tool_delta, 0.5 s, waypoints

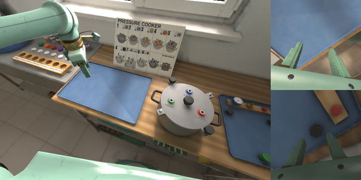R 676 468 174, -1 100 0, 64 0 77, 45. L -222 342 362, 1 100 1, 31 1 -95, 56. Base. Head 8 54. Camera 1316, 0 81 59, 100 0 0

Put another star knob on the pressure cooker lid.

R505501534500500500500 L500500500 B500500500
